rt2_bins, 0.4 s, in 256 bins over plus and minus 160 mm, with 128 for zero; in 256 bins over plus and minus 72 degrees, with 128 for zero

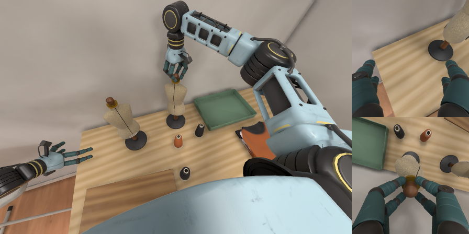R 572 -175 386, 1 0 -100, -29 96 0, 16, tips 18 -16 131, 19 16 131, -19 16 131, -19 -16 131. L 451 361 187, 61 -36 -71, -50 -86 0, 112, tips 19 73 127, 19 -73 127, -19 -73 127, -19 73 127. Base. Head -19 55. Camera 122 -22 729, 54 -18 -82, -32 -95 0

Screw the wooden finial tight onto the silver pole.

0 128 128 128 128 128 210 218 128 128 128 128 128 128 128 128 128 128 128 128 128 128 128 128 128 128 0 128 128 128 128 128 128 128 128 128 128 128 128 128 128 128 128 128
